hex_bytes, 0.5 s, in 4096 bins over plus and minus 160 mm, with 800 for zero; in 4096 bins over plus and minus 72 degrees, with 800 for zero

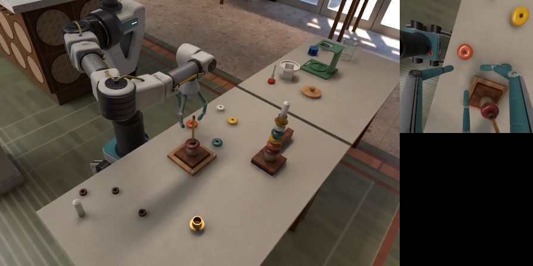R -14 777 924, 0 100 0, 61 0 -79, 80, tips 0 -44 199, 40 23 199, -43 24 199. Base. Camera 864, 3 68 73, 100 -5 0

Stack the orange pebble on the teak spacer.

9986E6A057F87FA8138B58008008007E97EC8008337E1800800800800
